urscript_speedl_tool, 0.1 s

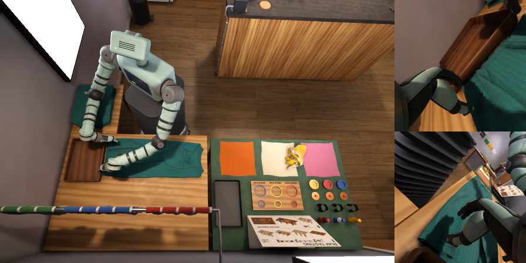R -530 1432 483, 0 100 0, 100 0 0, 49, tips 12 9 104, 18 70 105, 3 71 105. L -526 1435 283, 1 100 -9, 100 -1 -1, 50, tips 12 -8 104, 18 -70 105, 4 -71 105. Base. Camera 1495, 4 93 37, 100 -4 0

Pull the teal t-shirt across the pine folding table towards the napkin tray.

speedl(in_tool([0.000, 0.000, 0.000, 0.00, 0.00, 0.00]), a=5) # right
rq_move(98) # right
set_thumb([0.000, 0.000, 0.000]) # right
set_index([0.000, 0.000, 0.000]) # right
set_middle([0.000, 0.000, 0.000]) # right
speedl(in_tool([0.000, 0.000, 0.000, 0.00, 0.00, 0.00]), a=5) # left
rq_move(97) # left
set_thumb([0.000, 0.000, 0.000]) # left
set_index([0.000, 0.000, 0.000]) # left
set_middle([0.000, 0.000, 0.000]) # left
set_base([0.000, 0.000, 0.00])
